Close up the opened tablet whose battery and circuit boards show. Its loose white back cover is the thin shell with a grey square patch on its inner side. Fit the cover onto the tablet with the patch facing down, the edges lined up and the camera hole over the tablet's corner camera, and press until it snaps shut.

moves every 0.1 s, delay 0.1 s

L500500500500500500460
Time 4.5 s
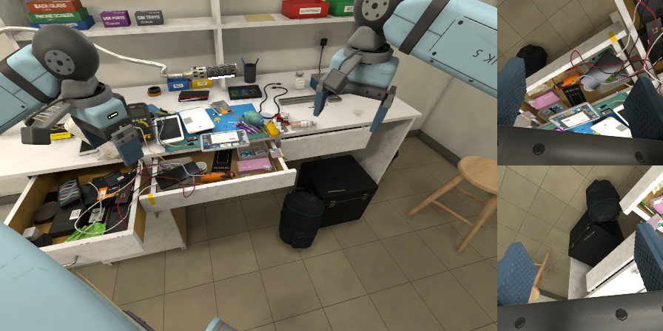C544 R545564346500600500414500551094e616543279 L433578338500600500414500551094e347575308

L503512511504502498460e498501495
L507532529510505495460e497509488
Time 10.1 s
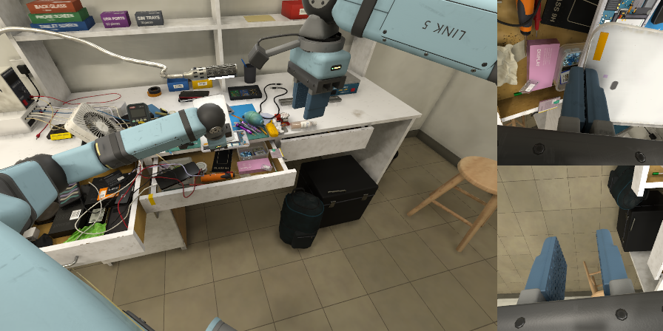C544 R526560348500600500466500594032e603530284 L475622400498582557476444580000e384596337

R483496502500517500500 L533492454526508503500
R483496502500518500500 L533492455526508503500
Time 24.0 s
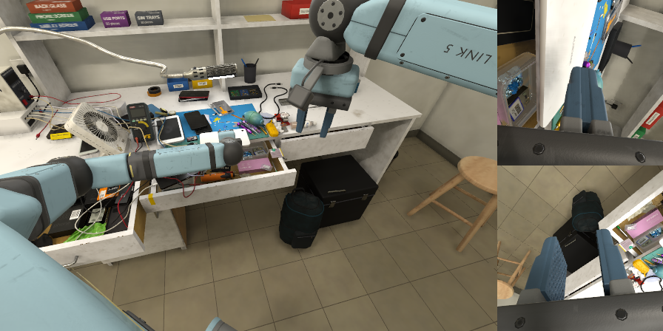C544 R528565339500600500406500535032e610533281 L476633422481546587490411545000e394601341

L497503515467500493500
L497503514467500493500
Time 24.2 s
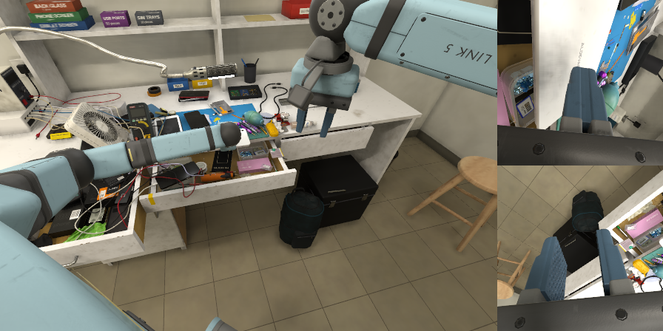C544 R528565339500600500406500535032e609533281 L475633425484568572486426566000e395597343

L497503513467500492500
L497502513466500492500
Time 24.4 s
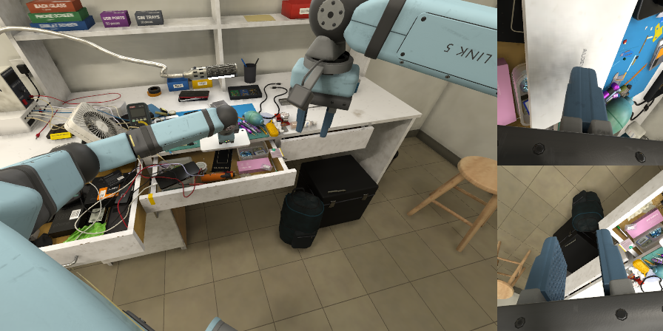C544 R528565339500600500406500535032e610533281 L475634428488584553482446582000e397595346

L498501512466500493500
L499502511469500494500
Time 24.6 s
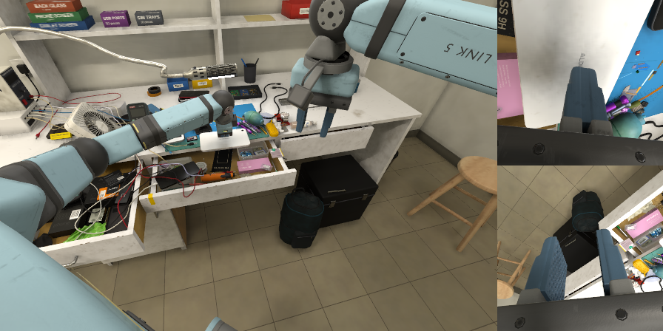C544 R529565339500600500406500535032e610533281 L474634431493595529479470593000e402594349

L499507508478500495500
L499512504487500497500
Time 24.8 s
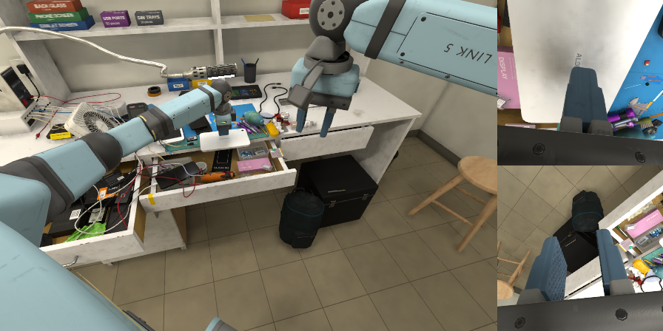C544 R528565339500600500406500535032e609533281 L473635434498600508479492597000e409592352

L499509502494500499500
hold
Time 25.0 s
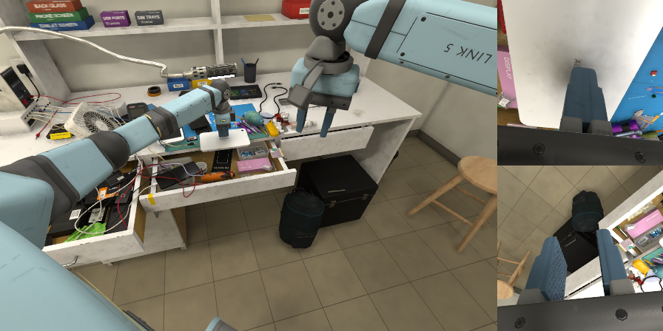C544 R529565339500600500406500535032e610533281 L473638434500600500479500598000e413592353

hold
hold
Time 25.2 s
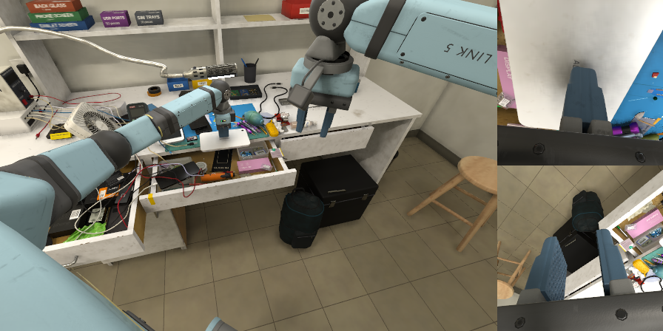C544 R529565339500600500406500535032e609533281 L473638434500600499479501598000e414592354

L499504500
L500508500
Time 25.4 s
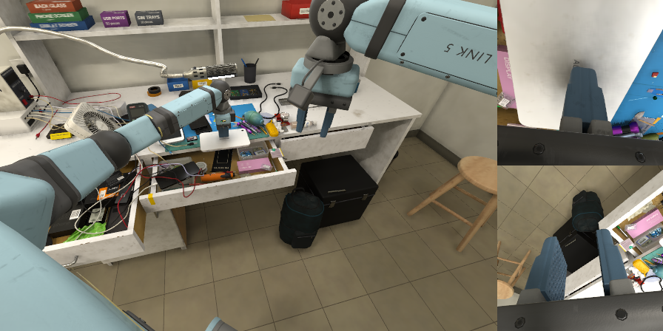C544 R529565339500600500406500535032e610533281 L473638434500600500479500598000e414592354

L500509500
L500507500
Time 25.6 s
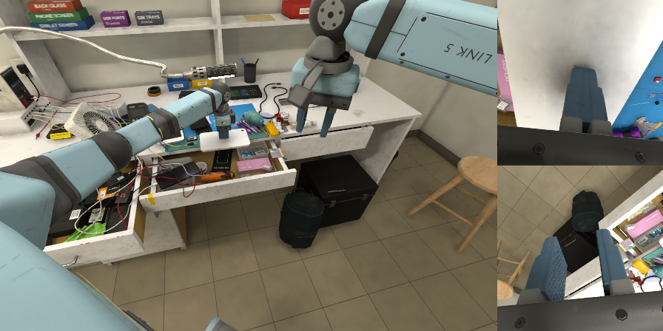C544 R529565339500600500406500535032e610533281 L473640434500600500479500598000e415593353

L500507500
L500509500
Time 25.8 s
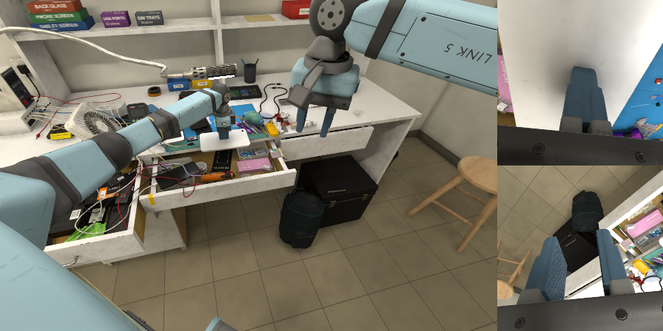C543 R528565339500600500406500535032e609533282 L473640435500600500479500598000e415593354

hold
hold
L500492499
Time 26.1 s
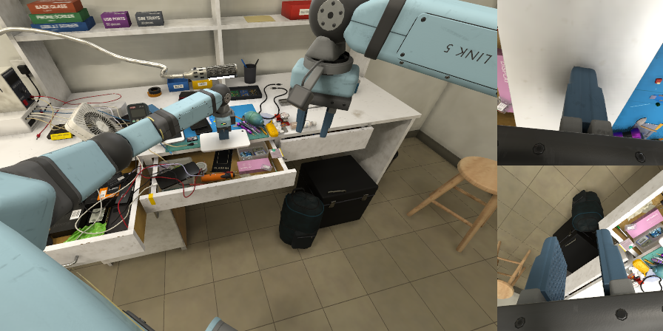C543 R528565339500600500406500535032e609533282 L473641435500600500479500598000e415593354

L500474498500500500540
L502460492500500500540
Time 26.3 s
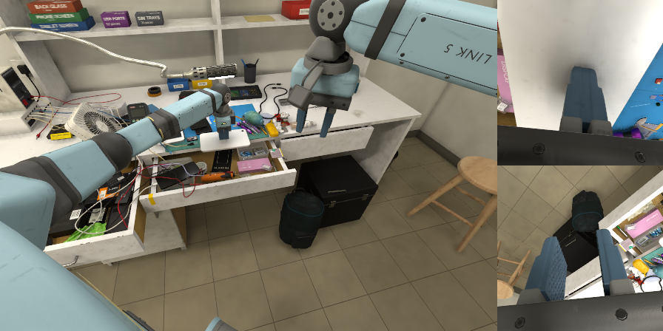C544 R528565339500600500406500535032e609533281 L473639434500600500479500598000e414593353

L503456484500500500540
L504458479500500500540
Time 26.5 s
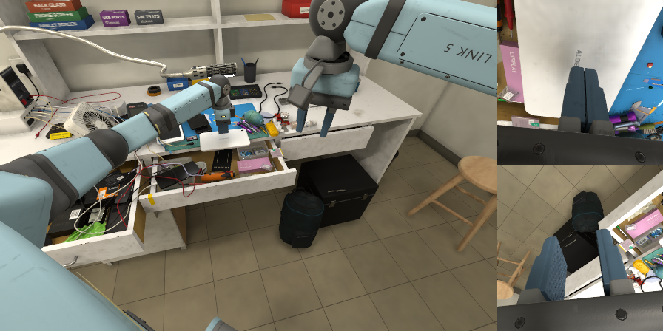C544 R529565339500600500406500535032e610533281 L474631433500600500479500598010e412590354

L504462479499500500540
L503477486499500500540
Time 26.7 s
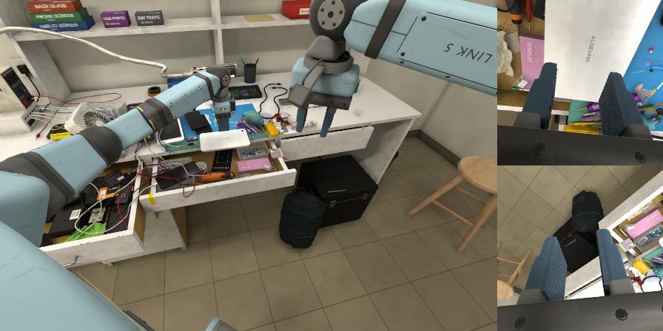C544 R528565339500600500406500535032e609533282 L474621428500600501479499598050e409589354

L501492495500500500523
hold
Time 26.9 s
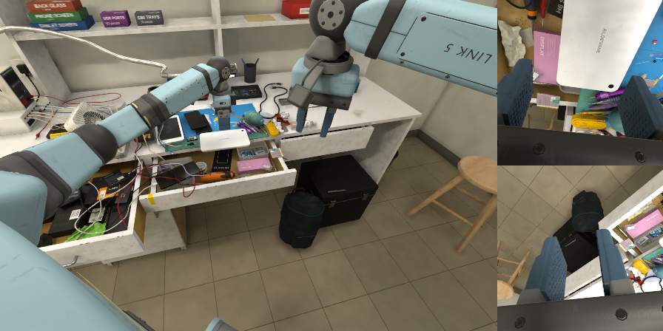C544 R529565339500600500406500535032e610533282 L475615425500600500479500598090e407588354

hold
hold
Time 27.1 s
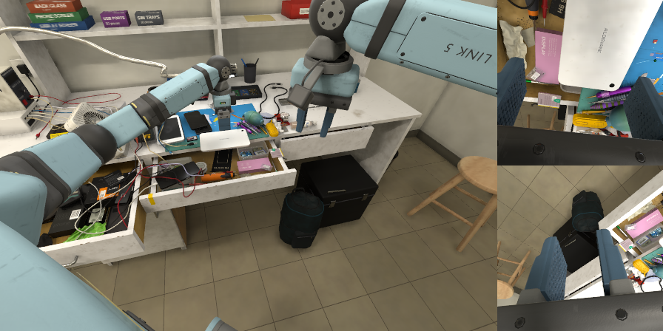C544 R528565339500600500406500535032e610533281 L475615425500600500479500598094e407588354

hold
hold
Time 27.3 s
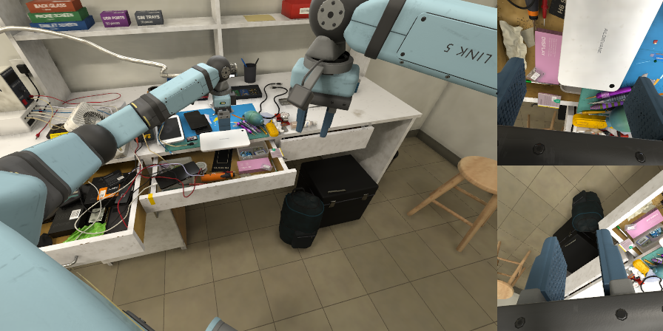C544 R528565339500600500406500535032e609533281 L475615425500600500479500598094e407588354

hold
hold
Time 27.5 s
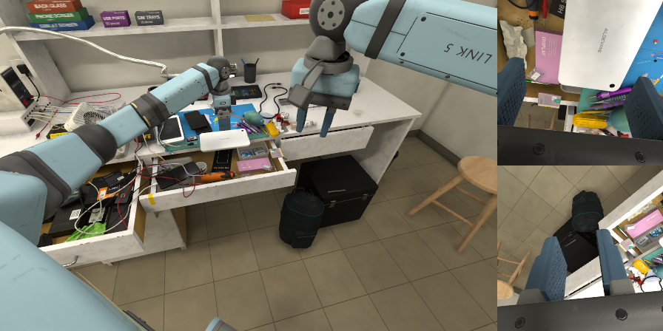C544 R528565339500600500406500535032e609533281 L475615425500600500479500598094e407588354

hold
hold
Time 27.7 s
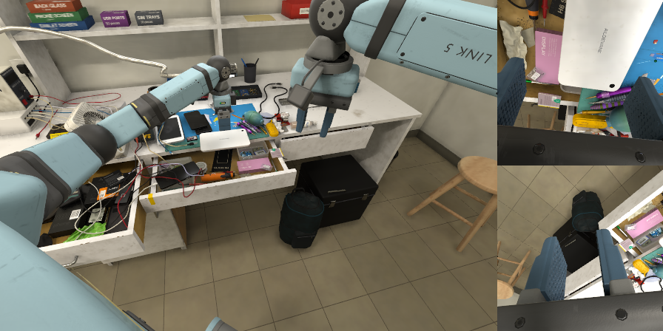C544 R528565339500600500406500535032e609533281 L475615425500600500479500598094e407588354

hold
